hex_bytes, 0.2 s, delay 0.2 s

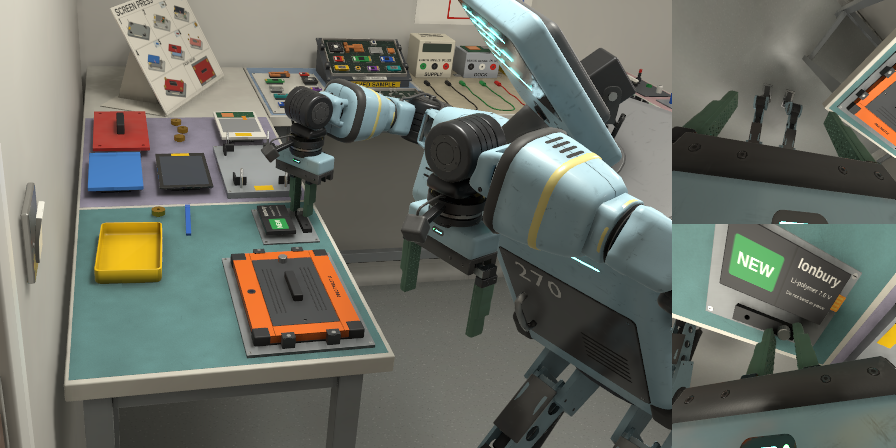R -15 684 1458, 0 100 0, -78 0 63, 23. L 172 521 859, 0 100 0, -60 0 80, 110. Base. Camera 713, 3 44 90, 100 -8 0

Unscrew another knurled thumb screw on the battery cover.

94B70C7327FC802A94C99800800800800800800000800800800
